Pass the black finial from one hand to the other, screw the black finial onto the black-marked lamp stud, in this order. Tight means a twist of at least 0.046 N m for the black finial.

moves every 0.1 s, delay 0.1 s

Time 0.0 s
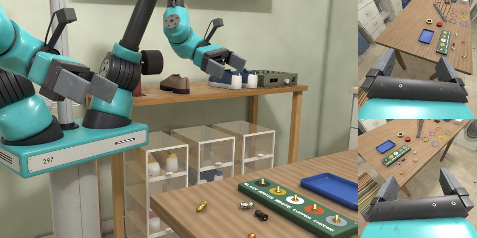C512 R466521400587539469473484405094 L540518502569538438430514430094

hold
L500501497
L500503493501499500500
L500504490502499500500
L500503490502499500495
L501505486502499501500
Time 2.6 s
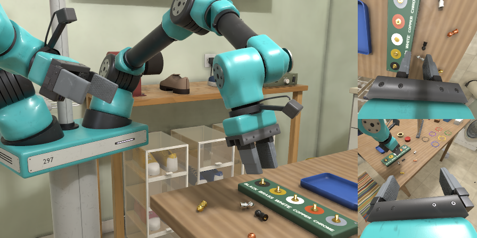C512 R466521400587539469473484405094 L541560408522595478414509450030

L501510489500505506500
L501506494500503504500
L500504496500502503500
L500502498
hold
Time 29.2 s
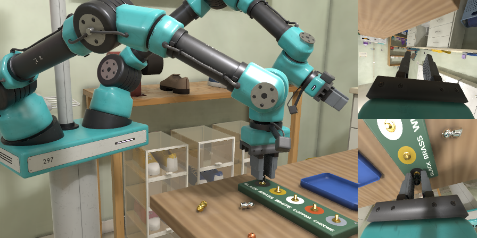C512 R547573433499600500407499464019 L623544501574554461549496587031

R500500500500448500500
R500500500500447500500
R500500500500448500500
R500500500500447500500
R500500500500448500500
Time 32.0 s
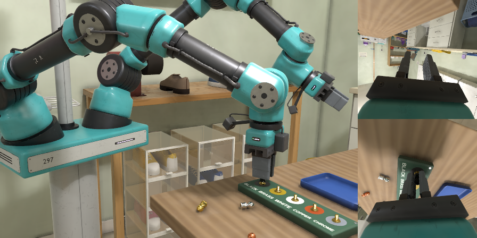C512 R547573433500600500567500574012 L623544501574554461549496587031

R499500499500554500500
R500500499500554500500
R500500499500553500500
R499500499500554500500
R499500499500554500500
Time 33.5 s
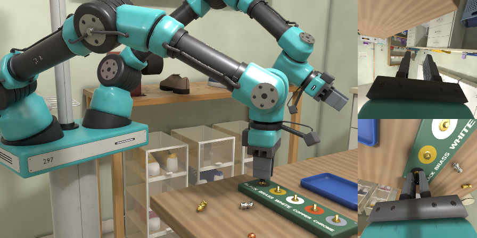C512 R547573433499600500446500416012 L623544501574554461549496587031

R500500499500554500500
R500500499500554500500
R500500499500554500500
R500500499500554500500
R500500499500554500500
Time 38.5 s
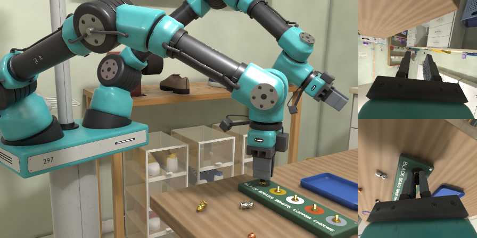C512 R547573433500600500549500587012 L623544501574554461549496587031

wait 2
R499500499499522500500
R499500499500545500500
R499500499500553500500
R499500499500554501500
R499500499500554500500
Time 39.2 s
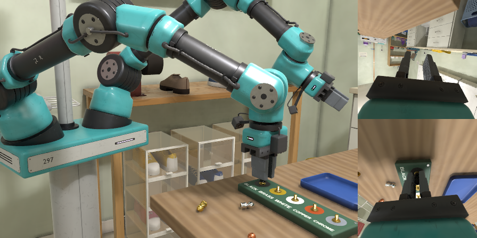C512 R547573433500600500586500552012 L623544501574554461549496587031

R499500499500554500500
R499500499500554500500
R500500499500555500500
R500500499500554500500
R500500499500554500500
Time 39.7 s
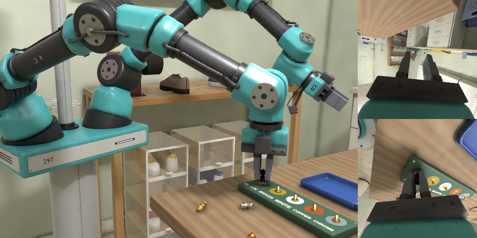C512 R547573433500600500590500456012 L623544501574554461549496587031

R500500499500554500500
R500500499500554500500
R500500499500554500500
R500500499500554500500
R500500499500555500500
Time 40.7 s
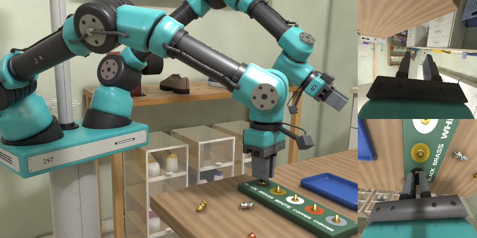C512 R547573433499600500423500436012 L623544501574554461549496587031

R500501499500554500500
R500501499500553500500
R500501499500555500500
R500501499500554500500
R499501499500554500500
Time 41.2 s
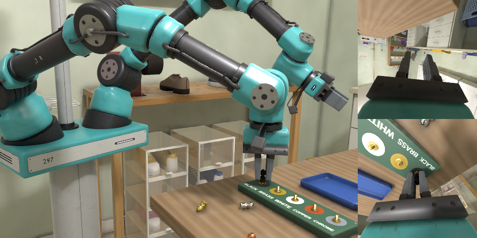C512 R547573433499600500404499529012 L623544501574554461549496587031

R499501499500554500500
R499501499500554500500
R499501499500554500500
R499501499500554500500
R499501499500542500500
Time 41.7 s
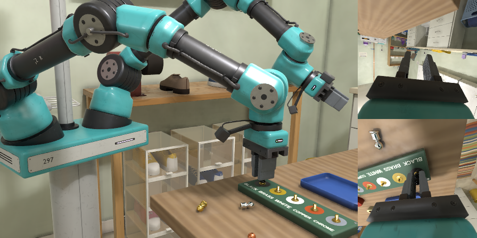C512 R547573433500600500472500596012 L623544501574554461549496587031

R499501499500522500510
R499501499500507500508
R499501499500499500500
R500500500500484500500
R501499500500464500500
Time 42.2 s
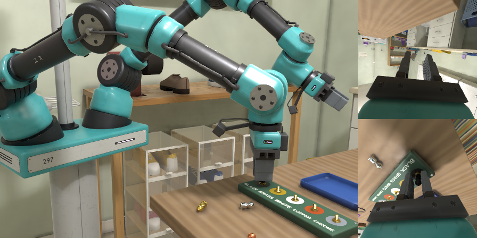C512 R547574433500600500510500600020 L623544501574554461549496587031

R501500500500451500500
R500500501499448500500
R500500501499448500500
R500500500500447500500
R500500499500448500500
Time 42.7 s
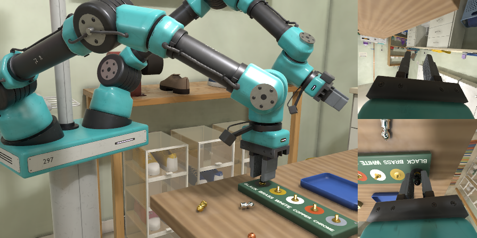C512 R547573433500600500425500567020 L623544501574554461549496587031

R500500500500447500500
R500500500500447500500
R500500500500447500500
R500500500499448500500
R500500500499447500500
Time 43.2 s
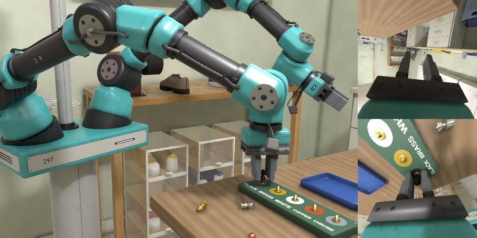C512 R547573433500600500401500484020 L623544501574554461549496587031

R500500500500447500500
R500500500500447500500
R500500500500447500500
R500500500500447500500
R500500500500448500500
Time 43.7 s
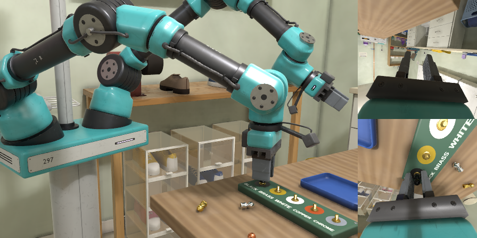C512 R547573433500600500460500408020 L623544501574554461549496587031

R500500500500448500500
R500500500500448500500
R500500500500448500500
R500500500500447500500
R500500500500447500500
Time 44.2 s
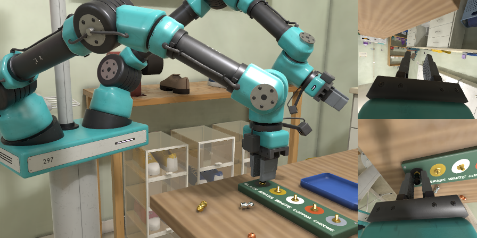C512 R547573433500600500554500416020 L623544501574554461549496587031

R500500500500447500500
R500500500500449500500
R500500500500448500500
R500500500500447500500
R500500500500447500500
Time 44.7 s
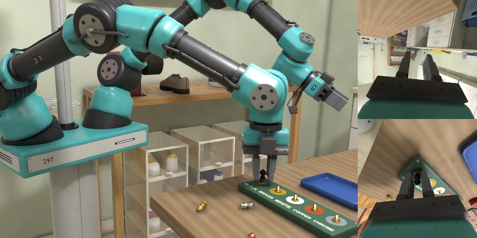C512 R547573433500600500600500499020 L623544501574554461549496587031

R500500500499447500500
R500500500499448500500
R500500500500454500488
R500500500500472500500
R500500500500488500500
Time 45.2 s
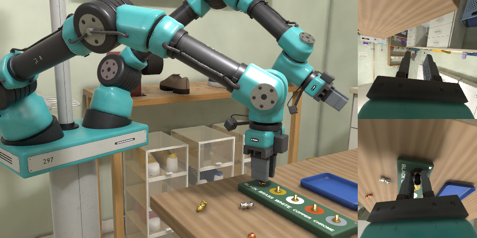C512 R547573433500600500559500581016 L623544501574554461549496587031

hold
hold
hold
hold
R499500499500522500500
R499500499500544500500
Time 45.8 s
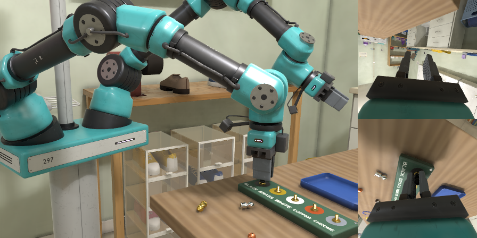C512 R547573433500600500553500585012 L623544501574554461549496587031

R499500499500553500500
R499500500500554500500
R499500500500554500500
R499500500500553500500
R499500499501553500500
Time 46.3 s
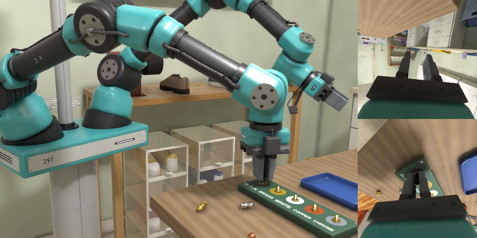C512 R547573433500600500600500504012 L623544501574554461549496587031

R500500499501554500500
R500500499500554500500
R500500499500554500500
R500500499500554500500
R500500499500554500500
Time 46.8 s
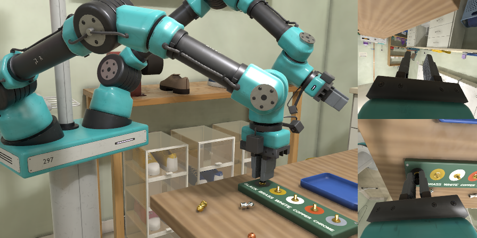C512 R547573433500600500558500419012 L623544501574554461549496587031

R500500499500554500500
R500500499500554500500
R500500499500554500500
R500500499500554500500
R500500499500553500500
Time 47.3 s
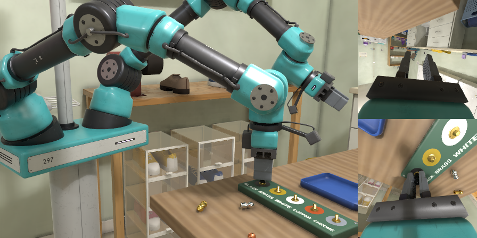C512 R547574433500600500463500407012 L623544501574554461549496587031

R500500499500554500500
R500500499500553500500
R500501499500554500500
R500501499500554500500
R500501499500554500500
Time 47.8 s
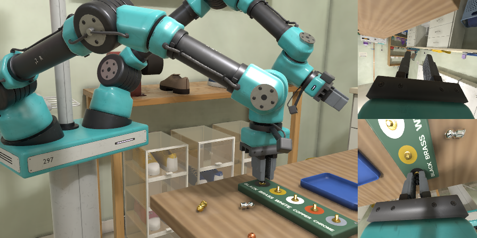C512 R547574433500600500402500480012 L623544501574554461549496587031

R500501499500554500500
R499501499500554500500
R499501499500553500500
R499501499500553500500
R499501499500554500500
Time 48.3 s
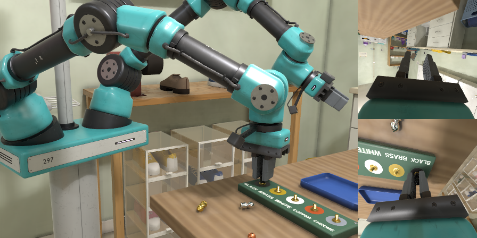C512 R547574433500600500429500571012 L623544501574554461549496587031

R499501499500554500500
R499501499500554500500
R499501499500541500500
R499501499500522500510
R499501499500507500508
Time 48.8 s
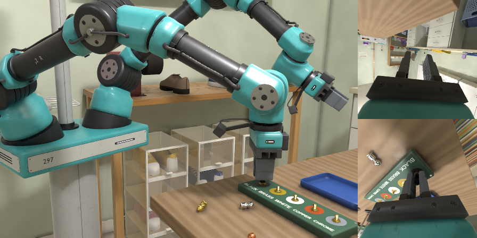C512 R547574433500600500510500600012 L623544501574554461549496587031

R499501499500499500500
R500500500500483500500
R500499500500463500500
R500500500500452500500
R500500500500448500500
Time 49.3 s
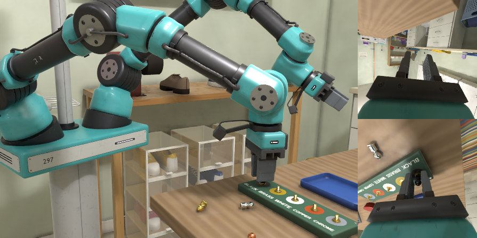C512 R547574433500600500474500597020 L623544501574554461549496587031

R500500501500447500500
R500500501500447500500
R501500500500447500500
R501500500500448500500
R500500500499448500500
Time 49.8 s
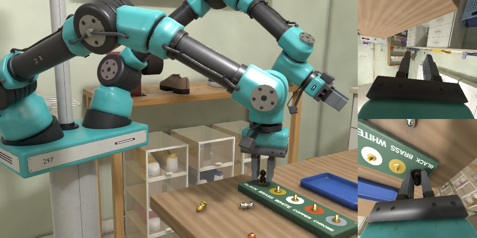C512 R547574433500600500405499531020 L623544501574554461549496587031

R500500500499448500500
R500500500500448500500
R500500500500447500500
R499500500500447500500
R500500500500447500500
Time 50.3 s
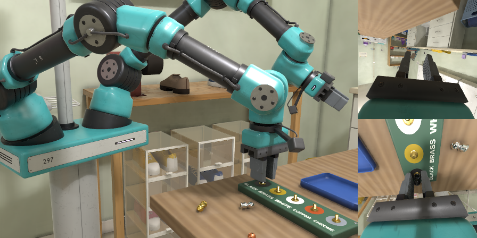C512 R547574433500600500421500438020 L623544501574554461549496587031

R500500499500448500500
R500500500500447500500
R500500500500447500500
R500500500500447500500
R500500500500448500500
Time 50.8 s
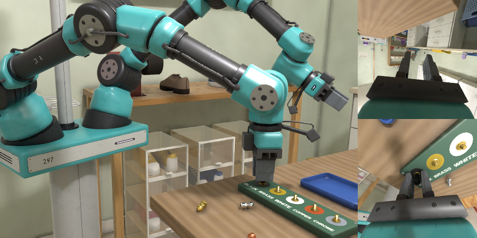C512 R547574433500600500508500400020 L623544501574554461549496587031

R500500500500448500500
R500500500500447500500
R500500500500447500500
R500500500500447500500
R500500500500447500500
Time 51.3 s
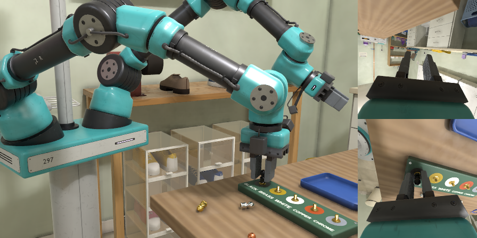C512 R547574433500600500588500452020 L623544501574554461549496587031

R500500500500447500500
R500500500500448500500
R500500500500448500500
R500500500500448500500
R500500500500447500500
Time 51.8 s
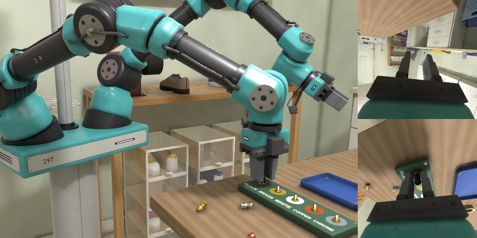C512 R547574433500600500589500546020 L623544501574554461549496587031

R500500500499453500488
R500500500499471500500
R500500500500488500500
hold
R500500499
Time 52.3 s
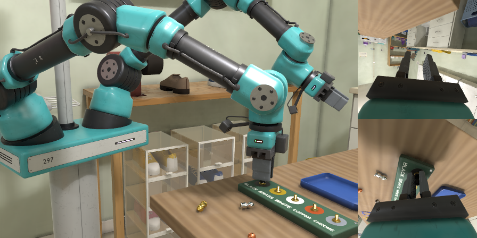C512 R547574433500600500549500587012 L623544501574554461549496587031

L500500500
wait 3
R500500499500522500500
R500500499500545500500
R500500499500554500500
R500500499500554500500
R500500499500554500500
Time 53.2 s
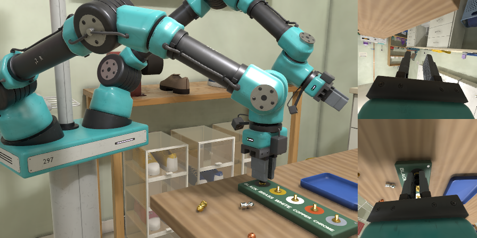C512 R547574433500600500586500552012 L623544501574554461549496587031

R500500499500554500500
R500500499500554500500
R499500499500554500500
R499500499500554500500
R499500499500554500500
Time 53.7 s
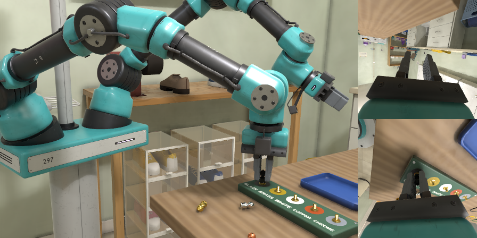C512 R547574433499600500590500457012 L623544501574554461549496587031

R499500499500555500500
R499500499500555500500
R499500499500554500500
R499500499500554500500
R499500499500554500500
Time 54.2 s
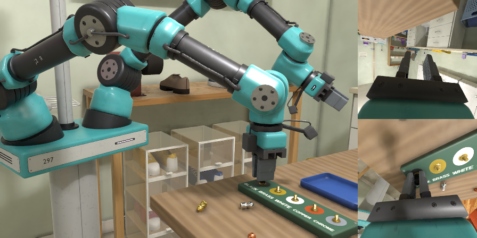C512 R547574433499600500512500401012 L623544501574554461549496587031

R499500499500554500500
R499500499500554500500
R499500499500554500500
R499500499500555500500
R499500499500555500500
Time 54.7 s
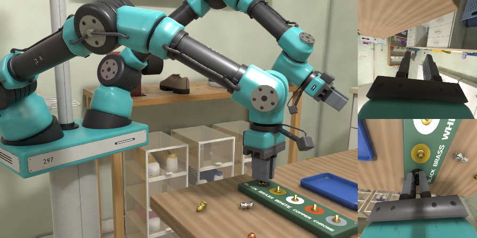C512 R547574433500600500424500435012 L623544501574554461549496587031

R499500499500555500500
R499500499500554500500
R499500499500555500500
R500500499500554500500
R500500499500554500500
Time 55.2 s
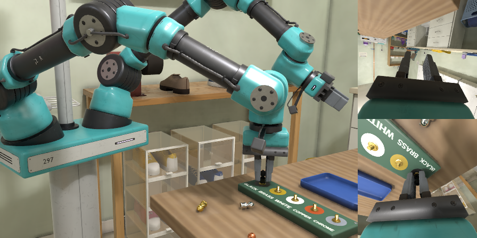C512 R547574433500600500404500529012 L623544501574554461549496587031

R500500499500555500500
R500500499500555500500
R500500499500554500500
R500501499500553500500
R500501499500542500500
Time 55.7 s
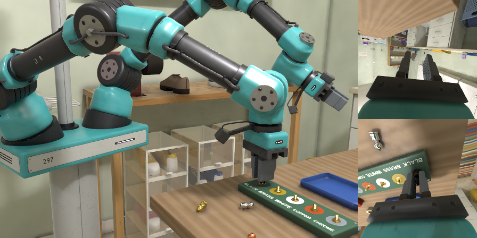C512 R547574433500600500472500596012 L623544501574554461549496587031

R500500499500522500510
R500500499500507500508
R500501499500500500500
R500501500500484500500
R500500500500464500500
